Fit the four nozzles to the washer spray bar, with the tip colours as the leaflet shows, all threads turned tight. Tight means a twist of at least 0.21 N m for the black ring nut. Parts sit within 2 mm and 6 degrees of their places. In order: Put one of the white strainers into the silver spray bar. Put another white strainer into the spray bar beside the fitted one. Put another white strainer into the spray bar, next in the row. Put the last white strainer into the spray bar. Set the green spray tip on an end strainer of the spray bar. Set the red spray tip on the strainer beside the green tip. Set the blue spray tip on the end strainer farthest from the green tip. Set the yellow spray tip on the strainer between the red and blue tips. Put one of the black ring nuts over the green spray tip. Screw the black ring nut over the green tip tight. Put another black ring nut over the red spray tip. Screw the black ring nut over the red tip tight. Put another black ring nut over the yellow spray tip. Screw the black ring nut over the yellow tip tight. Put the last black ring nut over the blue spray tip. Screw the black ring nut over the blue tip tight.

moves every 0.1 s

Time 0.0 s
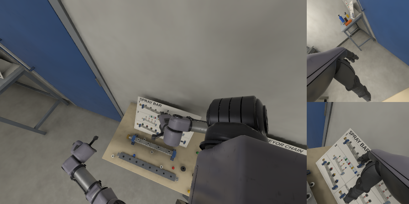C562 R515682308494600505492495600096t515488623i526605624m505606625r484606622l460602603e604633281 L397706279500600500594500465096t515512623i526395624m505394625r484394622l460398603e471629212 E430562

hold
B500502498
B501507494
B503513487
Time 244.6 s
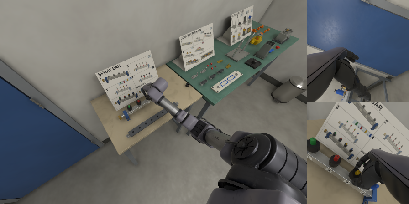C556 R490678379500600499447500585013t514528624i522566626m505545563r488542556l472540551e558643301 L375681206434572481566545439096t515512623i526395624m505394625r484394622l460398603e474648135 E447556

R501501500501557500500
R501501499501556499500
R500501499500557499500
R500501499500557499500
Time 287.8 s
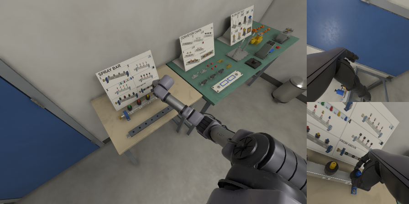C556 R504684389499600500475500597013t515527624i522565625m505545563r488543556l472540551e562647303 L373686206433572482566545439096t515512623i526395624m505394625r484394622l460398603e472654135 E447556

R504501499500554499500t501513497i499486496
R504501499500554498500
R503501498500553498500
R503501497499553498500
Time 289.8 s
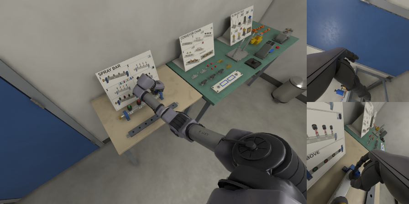C556 R505678390500600500569500572019t516522625i522567625m505545563r488543556l472540551e532635306 L375681206434573481566545439096t515512623i526395624m505394625r484394622l460398603e474648135 E447556

R501500501500450500500t500498500
R500500502500448500500t499500500i500502500m500499504r500498504l500499503
R500500502500449501500t499502500m500498507r500499505l500499504
R500500501500450501500m500498508r500499505l500499504
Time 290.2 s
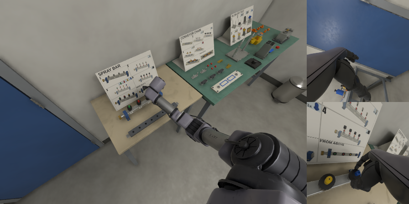C556 R505678391501600500500500600019t515522625i522569625m505543568r488542560l473539554e552642302 L375681206434573482566545439096t515512623i526395624m505394625r484394622l460398603e474648135 E447556

R499499501500449501500m500500506r500499506l500499505
R499500501499449502500m500501504
R499499502499450502500r500499504l500499504
R499499502499449501500m500500502
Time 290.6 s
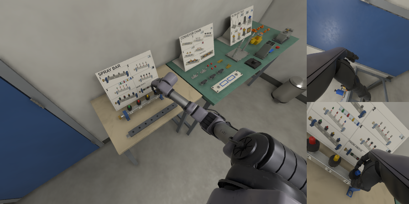C556 R504678391501600500432501573019t515523625i522569625m505544573r489540565l473538559e570637309 L375681206434573482566545439096t515512623i526395624m505394625r484394622l460398603e474648135 E447556

R499499502499449501500
R499499502499449502500
R499499501499449501500
R499498501499451501500
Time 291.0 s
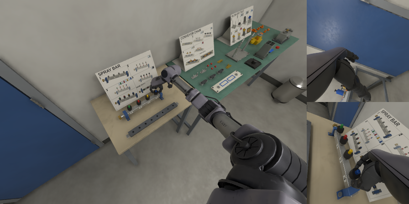C556 R504678391502600501400501506019t515523625i523570625m505543574r489540566l473538560e567627319 L375681206434572481566545439096t515512623i526395624m505394625r484394622l460398603e474648135 E447556

R498499501499454501500
R498499499498464501500
R498498498498476501500
R500499499499483500500
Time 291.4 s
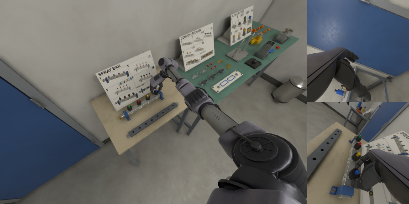C556 R503684390499600500408499461019t515523625i523570625m505543574r489540566l473538560e549622327 L374687206433572482565545439096t515512623i526395624m505394625r484394622l460398603e472654135 E447556

R500500500500486499500
R499499500500489499500
R499499499
R500499499499498499500
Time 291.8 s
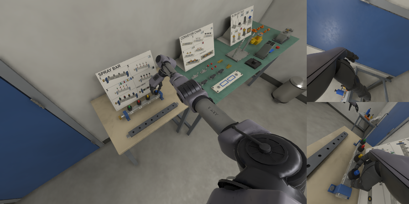C556 R503684390500600500414500449019t515523625i523570625m505543574r489540566l473538560e538612331 L373687206433572482565545439096t515512623i526395624m505394625r484394622l460398603e472654135 E447556

hold
R499499500500500500500
R499500501500502500500t500504500i500498500
R500500501500507500500t500505500i500496500
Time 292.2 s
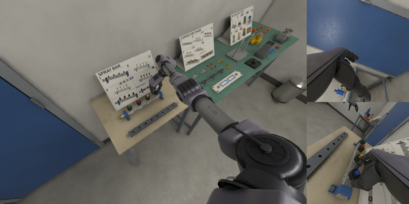C556 R503678391500600500414500449018t515523625i522569625m505543574r489540566l473538560e538605332 L375681206434572481566545439096t515512623i526395624m505394625r484394622l460398603e474648135 E447556

R501500501501514500500i500496500
R502501499500521500500t500506499i499495499m500500499l500500499
R501501500500530500500t502515496i499485495m500500497r500500497l500500497
R501501501500541500500t502520494i498480493
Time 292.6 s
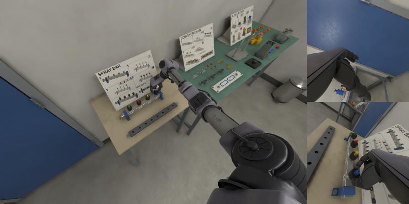C556 R504678391502600500401502485012t514528624i522567625m505543572r489540564l473538558e554620326 L375681206434573482566545439096t515512623i526395624m505394625r484394622l460398603e474648135 E447556

R501500500501549501500t503517495i499483494m500500497r500500497
R501500499501551502500t503518495i499482495m500500497r500500497l500500498
R501500500501551502500t504516495i499483495m500500497l500500498
R500500500501552501500i499484495m500500497r500500497l500500498
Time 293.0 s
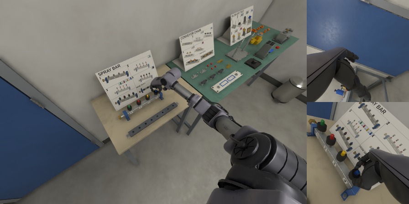C556 R504678391501600499412501548012t513528624i522566625m505544569r489540561l473538556e572631315 L375681206434573482566545439096t515512623i526395624m505394625r484394622l460398603e474648135 E447556

R500500500501552501500t504514496i499486496m500500497r500501497l500500498
R500500500501552500500t504513497i499488497m500500497l500501498
R500500500501552500500t504513497i499489497m500500497r500501497l500501498
R500500500501553500500t504512497m500500497r500501498l500501498
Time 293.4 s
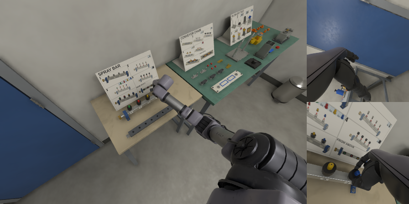C556 R505678391499600499470501595013t514527624i522566625m505544566r488541558l473539553e564640305 L375681206434572481566545439096t515512623i526395624m505394625r484394622l460398603e474648136 E447556

R500500499500552499500t503511497i499491497m500501498l500501498
R499500500500551499500t503510498i499492498m500501498r500501499
R499500500500551499500i499493498r500501499l500501499
R499500499500551499500t504513497i499492497
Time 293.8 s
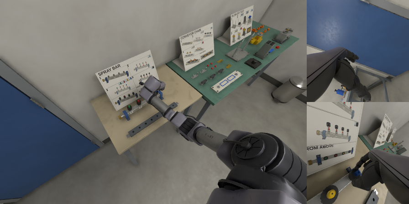C556 R505678390498600499552501586014t514526624i522565625m505545563r488543556l472540551e544641303 L375681206434572481566545439096t515512623i526395624m505394625r484394622l460398603e474648136 E447556

R498500500500553498500
R498500500500552498500t504514497i499491498
R498499500500549499500t505517496i499489497
R499499500500541499500t506519495i499486496
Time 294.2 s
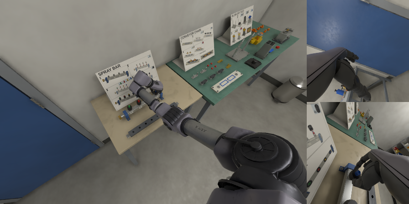C556 R504678390499600500596501530013t513527624i522566625m505545563r488543556l472540551e524628310 L375681206434572481566545439096t515512623i526395624m505394625r484394622l460398603e474648136 E447556

R500499501500529499500t506517496
R500499501500514499500t506515496i499487496
Ri499488496
Rt506513497i499489497
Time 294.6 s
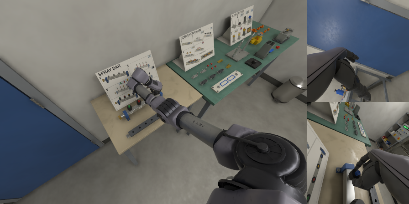C556 R504678390500600500599500511013t513527624i522566625m505545563r488543556l472540551e516617315 L375681206434572481566545439096t515512623i526395624m505394625r484394622l460398603e474648136 E447556

Rt506512497i499490497
R500500501
hold
hold
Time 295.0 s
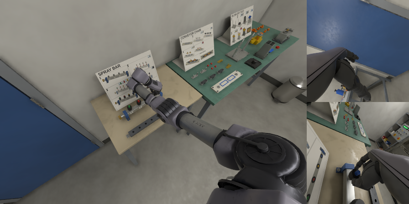C556 R504678390500600500599500511013t514527624i522566625m505545563r488543556l472540551e516617315 L375681206434572481566545439096t515512623i526395624m505394625r484394622l460398603e474648135 E447556

hold
R500499501500496500500t503508498i499493498
R500499501500490500500t501502500i500498500
R501499501500481500500t500499500i500501500
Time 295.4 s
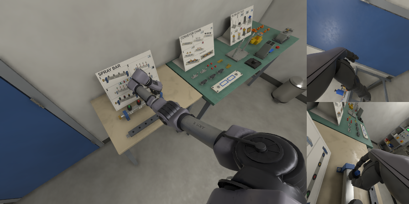C556 R504678390500600500598500521015t515526624i522567626m505545563r488543556l472540551e518621314 L375681206434572481566545439096t515512623i526395624m505394625r484394622l460398603e474648135 E447556

R501499502500471500500
R501500502500461500500t500499500
R501501501500453500500i500501500
R502501500500450500500t499499500
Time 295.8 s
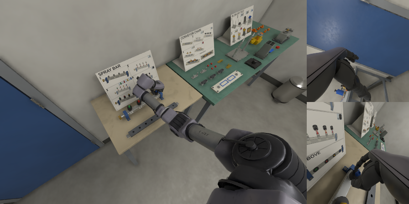C556 R504678390500600500569500572017t515524625i522568625m505545563r488543556l472540551e532635306 L375681206434573481566545439096t515512623i526395624m505394625r484394622l460398603e474648135 E447556

R501501500500449500500
R500500501500448500500
R500500502500448500500m500500501r500500501
R500500502500449501500t501500500i500501500m500499505r500498505l500499504
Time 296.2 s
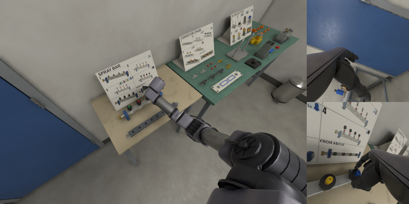C556 R504678391501600500500500600018t514523625i522568625m505545563r488543556l472540551e552642302 L375681206434573482566545439096t515512623i526395624m505394625r484394622l460398603e474648135 E447556

R500500502500448501500m500500506r500498506
R499500501500449501500m500499505l500499504
R499499501499449501500m500500505r500499504l500499504
R499499501499449501500
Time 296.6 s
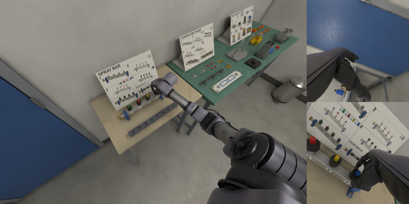C556 R504678391501600500438501579018t515523625i522569625m505543569r489541562l473539556e570637309 L375681206434573482566545439096t515512623i526395624m505394625r484394622l460398603e474648135 E447556

R499499502499450501500m500500503r500500503
R499499501499450501500m500500502r500500502l500499502
R499499501499450501500m500500502r500500502
R499499501499451501500
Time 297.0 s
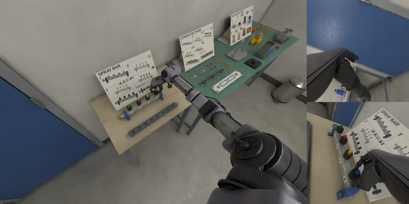C556 R504678391501600501400501508018t515523625i522570626m505544573r489540565l473537559e568627319 L375681206434572481566545439096t515512623i526395624m505394625r484394622l460398603e474648135 E447556

R498499501499453501500m500500501
R497499499498462501500
R498498498498476500500
R500499498499483500500
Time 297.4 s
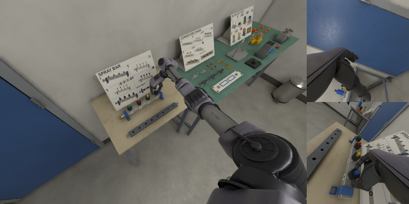C556 R503684390500600500407500463018t515523625i522570626m505544574r489540566l473537559e548622327 L373686206433572482565545439096t515512623i526395624m505394625r484394622l460398603e472654135 E447556

R500501500500485500500
R498499499500489500500
R498498498499494499500
hold
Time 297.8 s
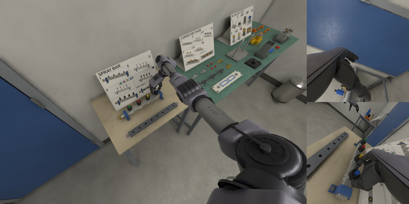C556 R503678391500600500415499448018t515523625i522570626m505544574r489540566l473537559e538606332 L375681206434572481566545439096t515512623i526395624m505394625r484394622l460398603e474648135 E447556

hold
hold
R500501501500505500500t500504500i500497500
R500501501500511500500t501504499
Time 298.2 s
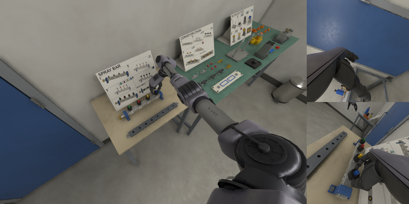C556 R503684390500600500412500453016t515525625i522568626m505544574r489540566l473537559e539613330 L373687206434572482566545439096t515512623i526395624m505394625r484394622l460398603e472654134 E447556

R502501500500519500500t501515497i499487497m500500498r500500499l500501499
R501501500500527500500t502523493i498478492m500500497r500500497l500500497
R502501500500537500500m500500497
R501500500501546501500t504520494m500500497r500500497l500500498
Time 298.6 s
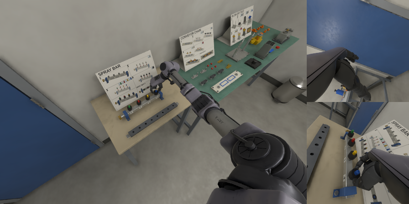C556 R503684390502600500400502497011t512528624i522566625m505544571r489540563l473537556e557628323 L373686206434573482566545439096t515512623i526395624m505394625r484394622l460398603e472654134 E447556

R501500499501550501500t506519495i499481494m500500497r500500497l500500498
R501500499500551501500t506518495i499483494m500500497l500500498
R500500499500552501500t506516496i498484495m500500497r500500497l500500498
R500500499501551501500t506515496i499485495m500500497r500501497l500501498
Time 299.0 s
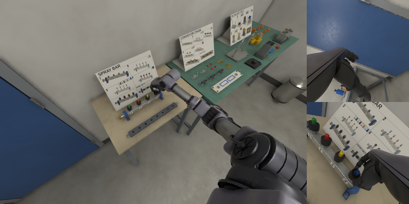C556 R504678391501600499418502558012t512528624i522566625m505544568r489540560l473538554e572632313 L375681206434573482566545439096t515512623i526395624m505394625r484394622l460398603e474648135 E447556

R500500499502552501500t506513497i499487496m500500497l500501498
R499500499501552501500t505512497i499488497m500500497r500501498l500501498
R499500499501552500500r500501498l500501498
R498500499501552499500t505512497i499489497m500501498
